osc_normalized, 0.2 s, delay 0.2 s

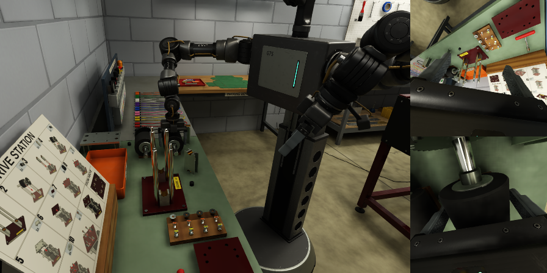R 436 -341 812, 0 0 -100, -94 34 0, 110. L 454 332 1123, 18 -43 -88, 92 40 0, 100. Camera 951 666 1394, -52 -74 -43, -83 56 4

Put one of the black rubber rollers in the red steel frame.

[0.002, 0.001, 0.003, 0.000, 0.000, 0.000, -0.56, 0.000, 0.000, 0.000, 0.000, 0.000, 0.000, -0.82]
